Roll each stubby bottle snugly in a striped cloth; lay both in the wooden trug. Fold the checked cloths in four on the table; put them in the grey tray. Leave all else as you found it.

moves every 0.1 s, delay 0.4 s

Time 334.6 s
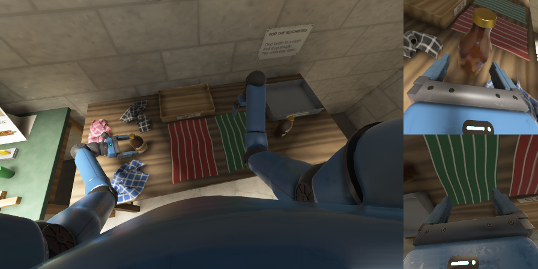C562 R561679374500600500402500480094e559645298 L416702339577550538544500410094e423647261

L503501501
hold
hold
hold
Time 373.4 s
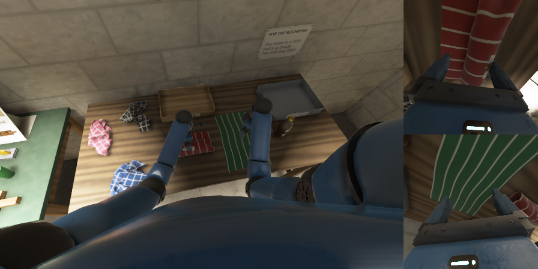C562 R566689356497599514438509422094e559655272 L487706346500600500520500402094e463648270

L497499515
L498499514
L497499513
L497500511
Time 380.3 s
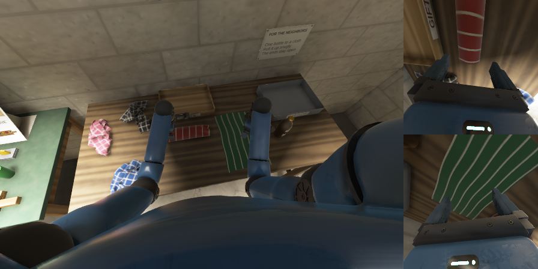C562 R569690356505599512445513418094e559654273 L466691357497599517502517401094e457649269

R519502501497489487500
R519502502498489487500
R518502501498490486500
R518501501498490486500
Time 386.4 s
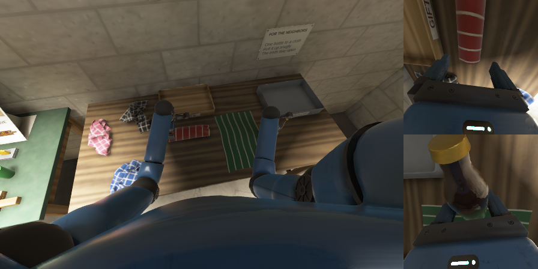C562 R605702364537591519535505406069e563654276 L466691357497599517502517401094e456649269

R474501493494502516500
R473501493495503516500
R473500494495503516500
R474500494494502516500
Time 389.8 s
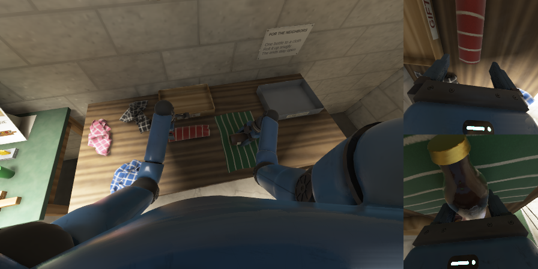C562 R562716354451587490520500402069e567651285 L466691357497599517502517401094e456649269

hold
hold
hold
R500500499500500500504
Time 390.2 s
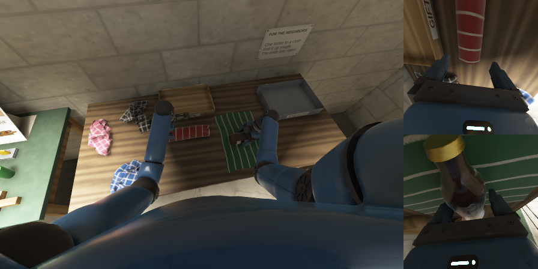C562 R562716354451586490520500402079e567650285 L466691357497599517502517401094e457649269

hold
R501499500500500499509
R501497501
R503494501500500499504
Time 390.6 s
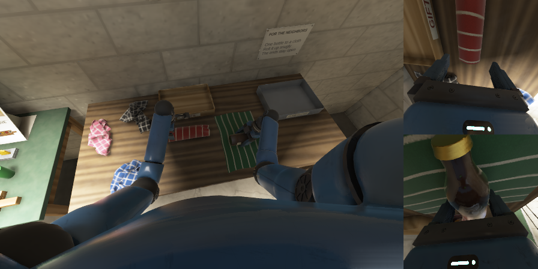C562 R562716354451586490520500402074e567650285 L466691357497599517502517401094e457649269

R505489501501500498500
R508484501501500497503
R510480501500500496500
R512477501501500496500
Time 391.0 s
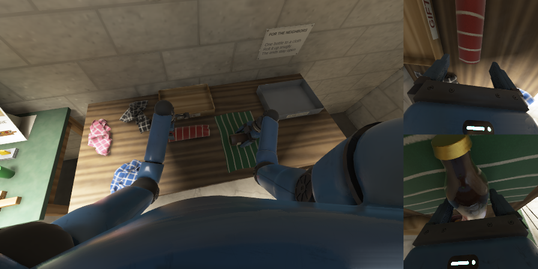C562 R562716354451587490520500402083e567650285 L466691357497599517502517401094e457649269

R514478499501500495500
R517481494501500492497
R521485489502500490500
R524488482502500487488
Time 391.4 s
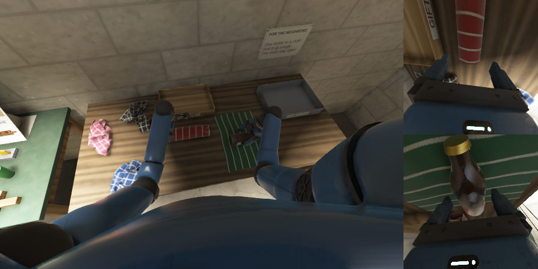C562 R565709355455589491520500402090e567651284 L466691357497599517502517401094e457649269

R527491477503500485500
R528493476503500485493
R525495478502500486500
R519496483502500489500
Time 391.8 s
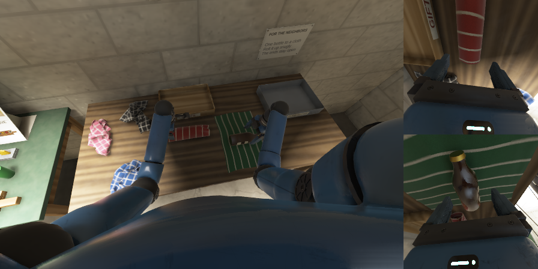C562 R573701352466594493520500402090e567652281 L466691357497599517502517401094e457649269

R513497489501500493500
R507499494500500496500
hold
hold
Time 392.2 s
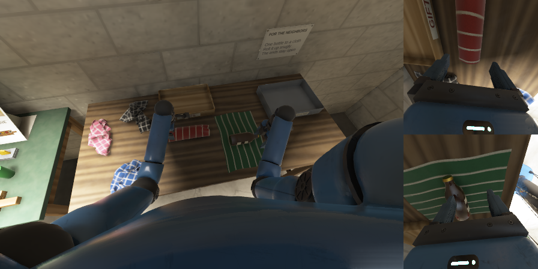C562 R585697343488599498519500402072e564655271 L466691357497599517502517401094e457649269

hold
hold
hold
R500500500
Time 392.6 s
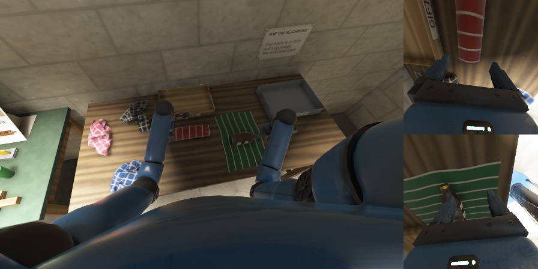C562 R589696339495600499519500402072e563655268 L466691357497599517502517401094e457649269

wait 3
R499500500
R498500499 B500499500
R498500499 B500498500
R497500499 B500497500
R497500498 B500496500
R496500498 B501495500
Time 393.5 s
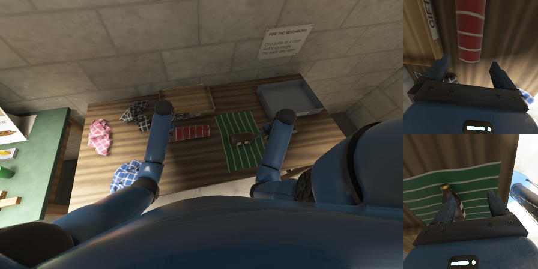C562 R589697339495600499519500402072e563655268 L466691357497599517502517401094e457649269

R495499498 B501494500
R494499498 B501494500
R493500498 B501493500
R493500497 B501492500
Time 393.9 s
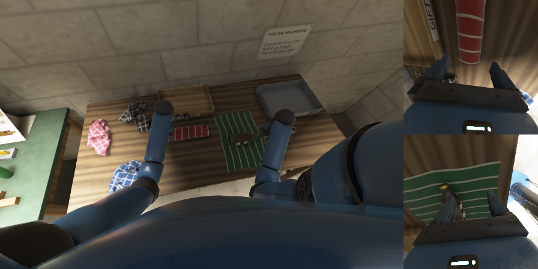C562 R587697339495600499519500402072e562655267 L466691357497599517502517401094e456649269

R492500497 B501492500
R492500497 B502491500
R491500497 B502490500
R490500496 B502490501
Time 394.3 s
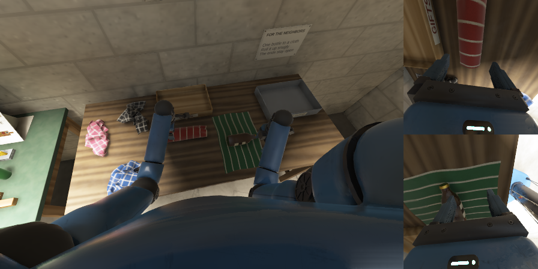C562 R584697338495600499519500402072e561656265 L466691357497599517502517401094e456649269

R490500496 B502490501
R489499496 B502489500
R489499496 B501488500
R489500495 B502487500
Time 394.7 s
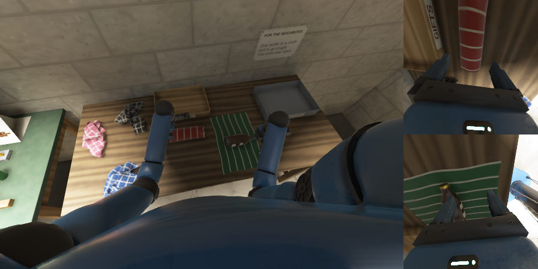C562 R580697336495600499519500402072e560656263 L466691357497599517502517401094e456649269

R488500495 B502487500
R487500495 B502486500
R486500495 B502486500
R486500495 B503485500
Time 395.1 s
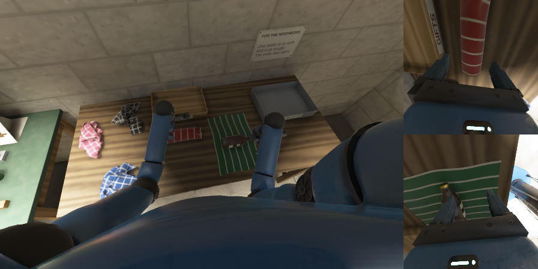C562 R576696334495600499519500402072e558656260 L466691357497599517502517401094e456649269

R486500495 B503485500
R486500495 B502485500
R486500495 B502485500
R485499494 B502484500
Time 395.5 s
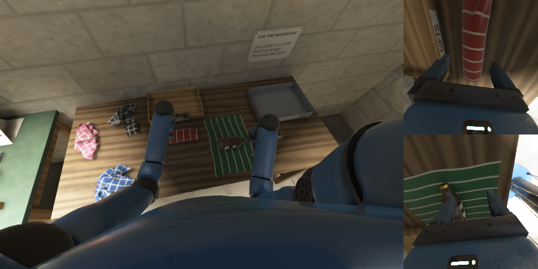C562 R569697332495600499519500402072e557657257 L466691357497599517502517401094e456649269

R485499493 B503484500
R485500494 B503484500
R484500495 B503484500
R484500494 B502483501
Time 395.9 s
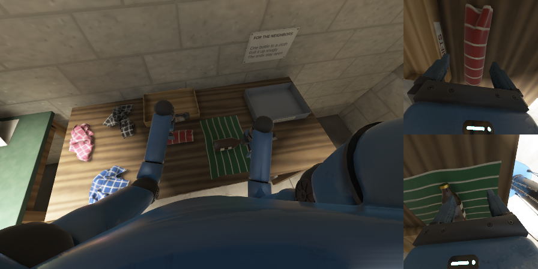C562 R563697330495600499519500402072e556657253 L466691357497599517502517401094e456649269

R485500494 B502483501
R485500494 B503483500
R484500493 B503484500
R484500494 B503484500
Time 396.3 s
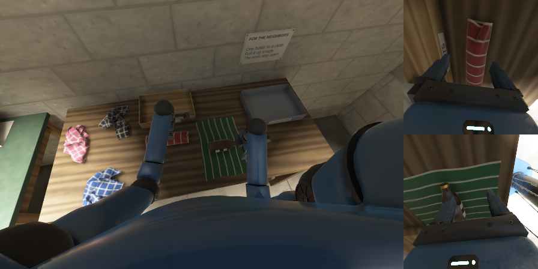C562 R556697327495600499519500402072e556657250 L466691357497599517502517401094e456649269

R484500495 B502483500
R484499494 B503483500
R484499494 B503483500
R485500494 B503484500
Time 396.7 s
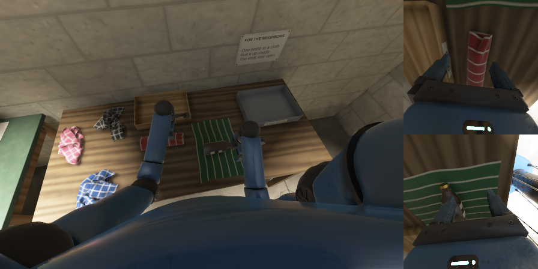C562 R549697324495600499519500402072e556656248 L466691357497599517502517401094e456649269

R485500494 B502484500
R484500494 B502484500
R485500494 B502484500
R486499495 B503485501
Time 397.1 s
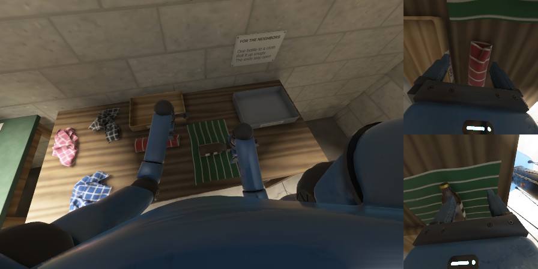C562 R542697322495600499519500402072e557656246 L466691357497599517502517401094e456649269

R486499495 B503485501
R486500495 B502485500
R486500495 B502485500
R487500495 B502486500
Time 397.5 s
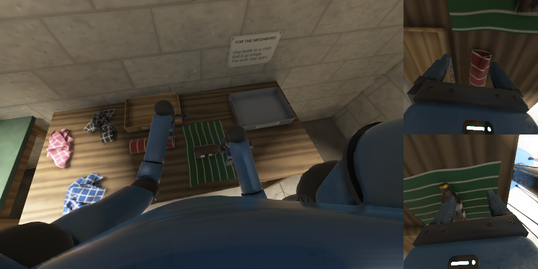C562 R535697319495600499519500402072e559656245 L466691357497599517502517401094e456649269

R487500495 B502487500
R487500495 B502487500
R488499495 B502487500
R489499496 B502488500
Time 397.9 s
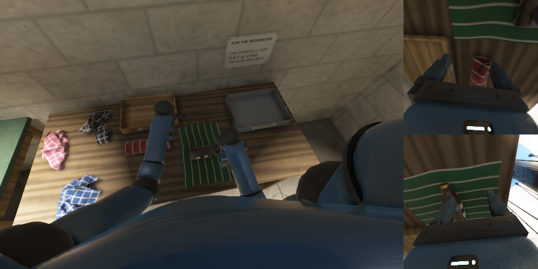C562 R529697317495600499519500402072e559656245 L466691357497599517502517401094e456649269

R489500496 B502489500
R490500496 B502489500
R490500496 B502490500
R491500496 B502491500
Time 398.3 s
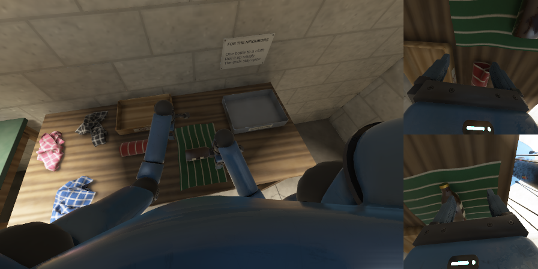C562 R524697315495600499519500402072e560656245 L466691357497599517502517401094e456649269

R492499497 B501491500
R492499497 B501491500
R493500497 B501492500
R494500498 B501494500
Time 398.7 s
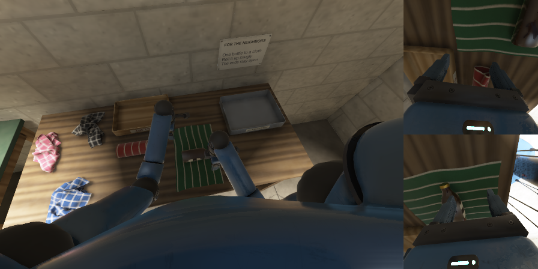C562 R519697313495600499519500402072e560656246 L466691357497599517502517401094e456649269

R494500498 B501494500
R494500498 B501495500
R495499498 B501495500
R497499498 B501496500
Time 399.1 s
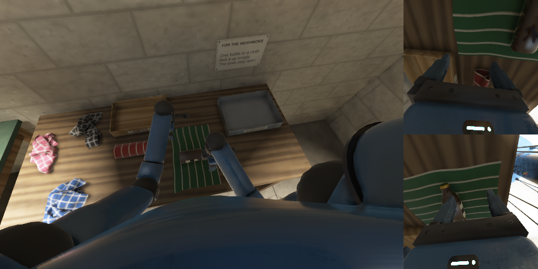C562 R516697312495600499519500402072e561656247 L466691357497599517502517401094e456649269

R498500499 B500497500
R498500499 B500498500
hold
hold
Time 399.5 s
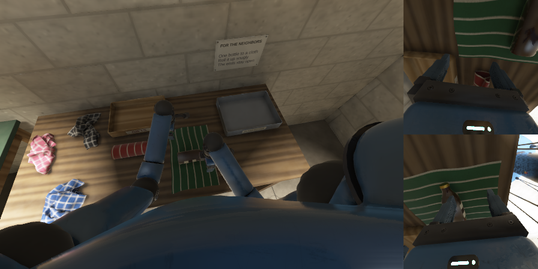C562 R514697311495600499519500402072e561656248 L466691357497599517502517401094e457649269

R499500500
hold
hold
hold
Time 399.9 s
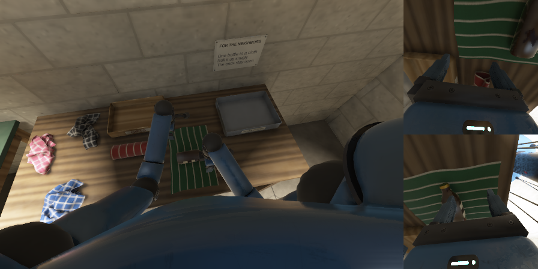C562 R513697311495600499519500402072e561656248 L466691357497599517502517401094e456649269

R501500499500500500497 L501500495
R501501498 L501501488499499500492
R502502497501500499500 L501502478498498499500
R503502495501500499489 L501502470498498499483
R504503494501500499500 L501503461497497499500
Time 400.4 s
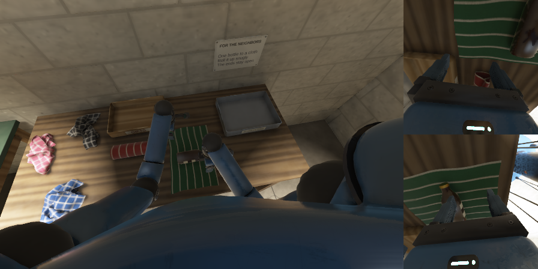C562 R513697311495600499519500402072e561656248 L466691357497599517502517401094e457649269

R505504493501500498495 L502504456497497499485
R505504493501500498500 L503504454497497499500
R504504494501500498495 L503505455496497499491
R504505493 L503506456496497499500
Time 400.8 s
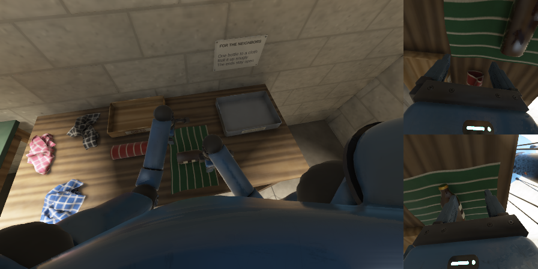C562 R514697309496600499519500402059e562656246 L466692348497599514505514401083e456651262

R504506492500500499495 L504508457497497500492
R504507490 L506512459497497500500
R504509489500500500495 L507515460497497499491
R503509488500500500500 L508516460497497499500
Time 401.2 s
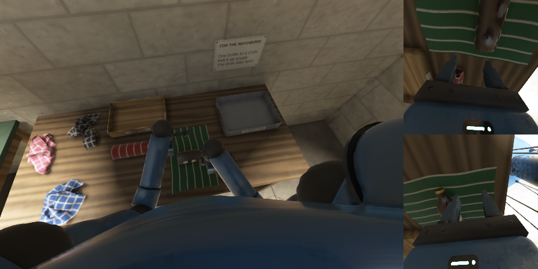C562 R516699307499600501519501402049e564656244 L468694328498600510510510401059e454656246

R503510488499500500496 L508517461497497499494
R503511489 L507518465497497499500
R503513489 L507518469497498499500
R502515491 L506519475
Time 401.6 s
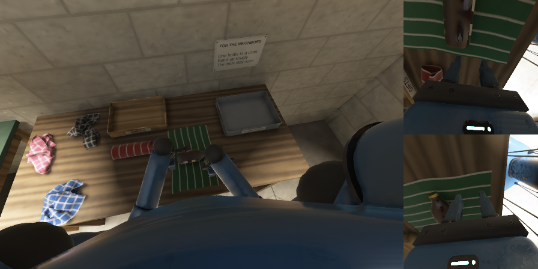C562 R518703303499600501519501402039e568655240 L470699309499600505514505401042e451657230

R502517492499500499500 L504520481499499500500
R501519494 L502520487
R500519496500500500497 L501519492500500500497
R500516497500500501497 L501516495
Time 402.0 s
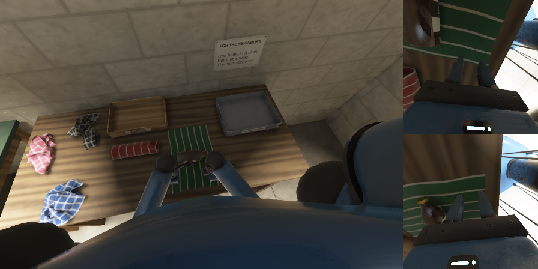C562 R519708298499600500519501402035e571654237 L474707293500600501518501402036e446655218

R501512498500500501497 L501512497
R501509499500500500500 L500509499
R500506499 L500506500
R500503500 L500503500
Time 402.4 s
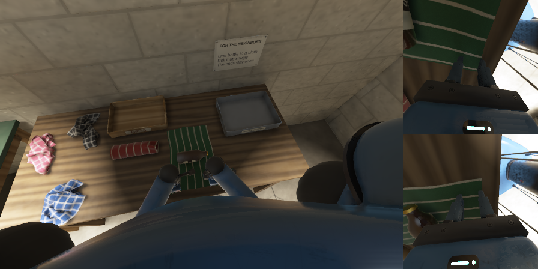C562 R519716295500600500519500402035e573653236 L475716287499600500519500402036e443654214

R500502500 L500502500
hold
hold
R500502500500500500496 L500502500500500500496
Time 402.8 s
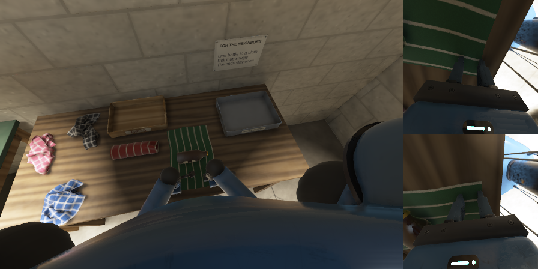C562 R520721294500600500519500402032e573653236 L475720286499600500519500402033e443654213

hold
hold
R500502500500500500497
L500502500500500500497
hold
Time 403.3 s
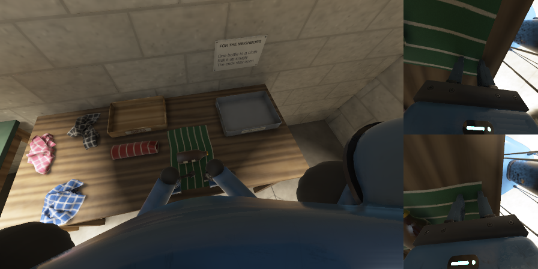C562 R520721294500600500519500402032e573653236 L475720286500600500519500402033e443654214

R500502501500500500496 L500502501500500500496
R500502502 L499502502
R500502503500500500496 L499502503500500500496
R500502504 L499502504
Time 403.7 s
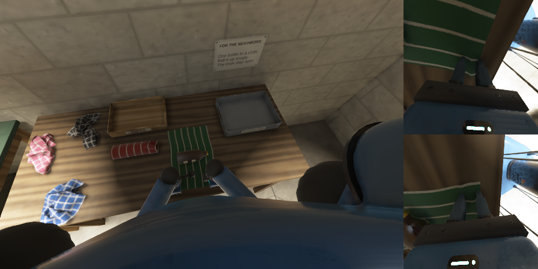C562 R520721294500600500520500402026e573653236 L475720286500600500519500402026e443654214

R499502504500500500496 L499502504500500500496
R499502504 L499502504
R500502504500500500496 L499502504500500500496
R500502504 L499502504
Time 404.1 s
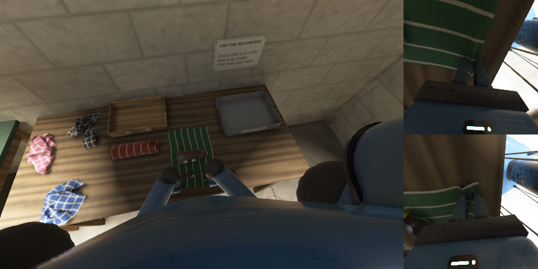C562 R519721295500600500520500402019e573653237 L475720287500600500519500402019e443654214

R499502504500500500497 L499502504500500500497
R499502504 L499502504
R500502503500500500497 L499502503500500500497
R500502504 L499502503
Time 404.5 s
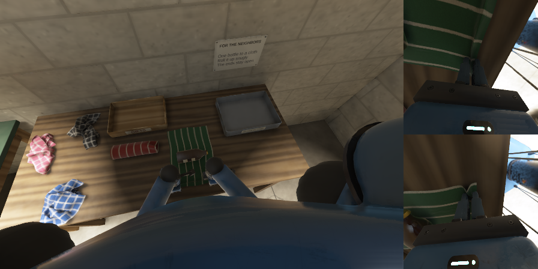C562 R519721296500600500520500402011e572654237 L475720289500600500519500402012e444655215

L499502503
hold
L500502502500500500497
hold
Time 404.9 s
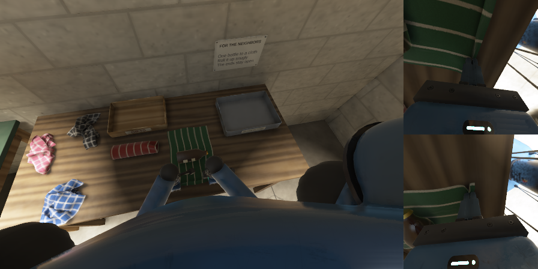C562 R519721298500600500520500402002e571654238 L474720290500600500519500402002e444655216

hold
L499502501500500500505
hold
hold
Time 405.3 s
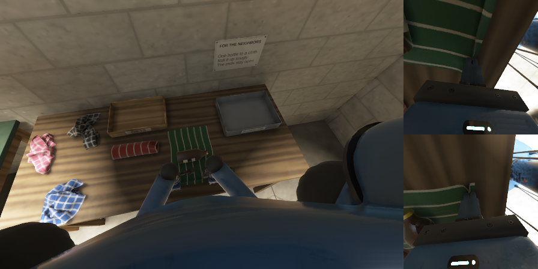C562 R519721298500600500520500402002e571654238 L474720290500600500519500402002e445655217

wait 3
R500500502 L500500501
R500496502 L500497501
R500490503 L499490503
R499485504501500500500 L499485504
R499480507 L499481506501500501500
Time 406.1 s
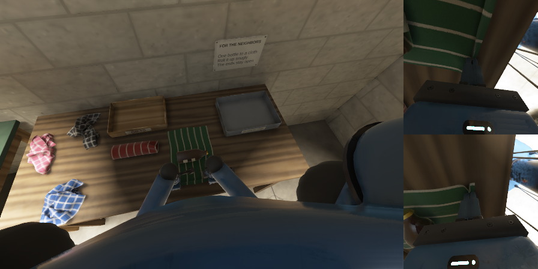C562 R519721298500600500520500402002e571654238 L474720290500600500519500402002e445655216

R498477510502500500500 L498478509502500501500
R497476514503500500500 L497476514503500501500
R497476517503500501500 L496476517503500501500
R497477520503500501500 L496478519503500501500
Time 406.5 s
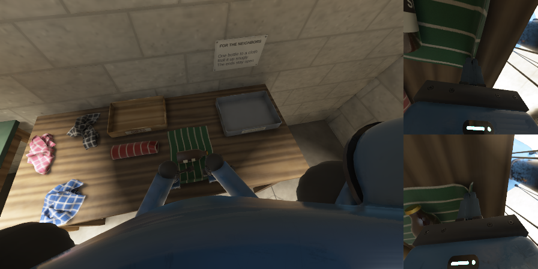C562 R519715299500600500520500402002e570654238 L474716291500600500519500402002e445655216

R496480522 L496481521
R495484524 L496484524
R495487526 L495487526
R495490527499501499500 L495490525499500500500
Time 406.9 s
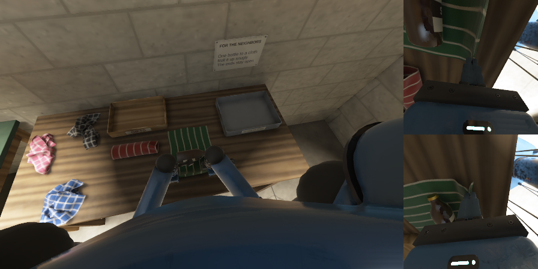C562 R517705306498600504520505402002e568655240 L473705298499600505519505402002e447656220

R495493526497501499500 L495493524497500499500
R496497524496500499500 L496497523495500499500
R496500523495499499500 L496500522494500499500
R496502521493500498500 L496502520494500499500
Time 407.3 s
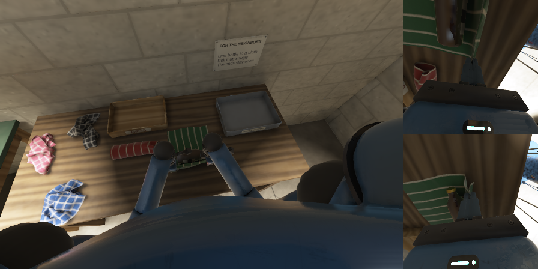C562 R515698317499600505520505402002e561656248 L471698309499600505519505402002e450657229

R496504520493500498500 L496504519493500499500
R497505518493500499500 L496505517493500499500
R497505515494500499500 L497504515494500499500
R497505513494500499500 L498504513494500499500
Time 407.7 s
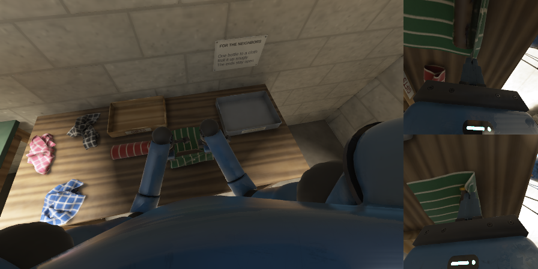C562 R513697328500600498520498402002e553656260 L469697319501600497519497402002e453656242

R498505512494500499500 L498504511494500499500
R498505511495500499500 L498504510495500499500
R498504510495500499500 L498504510495500499500
R498504509495500499500 L498504509495500499500
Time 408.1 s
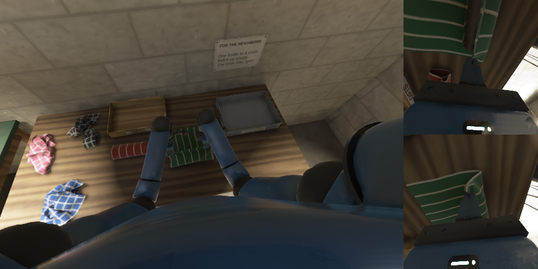C562 R511699335502599487519487403002e547654272 L467699326502599487519487403002e455654254

R499504507496500499500 L499504508496500499500
R499504506496500499500 L499504506496500499500
R499503505496500499500 L499503504496500499500
R499502503 L499502503
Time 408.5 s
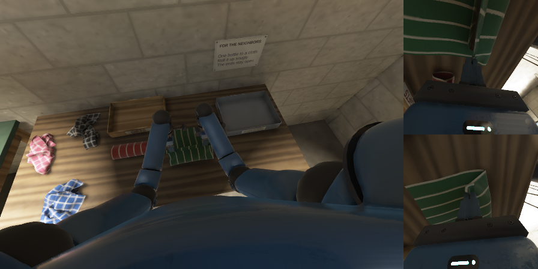C562 R510701340504597478519478404002e544651281 L466701331504598478519478404002e455651263

R500501502499500500500 L499501502499500500500
L500500501
hold
hold
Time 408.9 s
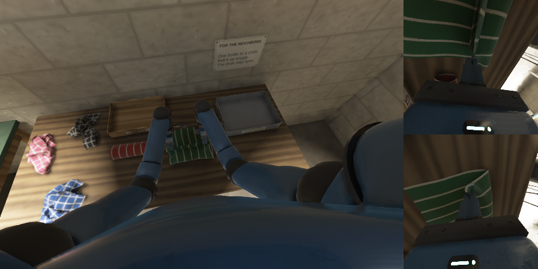C562 R510703343505596472519472406002e541649287 L466703333506596472518472406002e455648270

R500500500
hold
hold
L500500500
R500499501 L500500501
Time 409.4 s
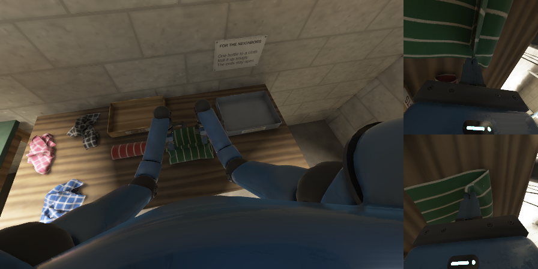C562 R510703343505596471519471406002e541648288 L466703334505596472518471406002e455648271

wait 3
R500500500500500500504 L500500500499500500510
R500500501500500500507 L500500501500500500507
R500500502 L499500502
R500501503500500500514 L499501503500500500514
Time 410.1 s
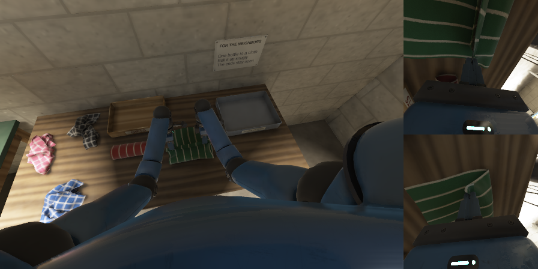C562 R510703344505596471519471406002e541648288 L466703334505596472518471406002e455648271

R499501505501500500500 L499500504
R499500506501500500514 L499500505501500500518
R499499505 L499499506
R499498506501500500512 L499498506501500500513
